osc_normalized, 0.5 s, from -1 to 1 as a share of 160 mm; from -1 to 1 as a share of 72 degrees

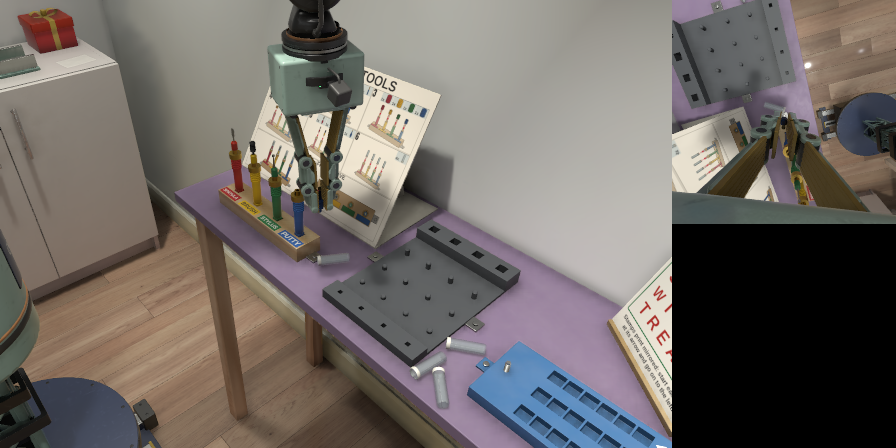R 550 -398 149, 0 -2 -100, -92 38 -1, 11. Camera 74 -961 637, 54 59 -59, 74 -67 1

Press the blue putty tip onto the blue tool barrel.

[0.043, 0.367, 0.081, 0.000, 0.000, 0.000, 1.00]
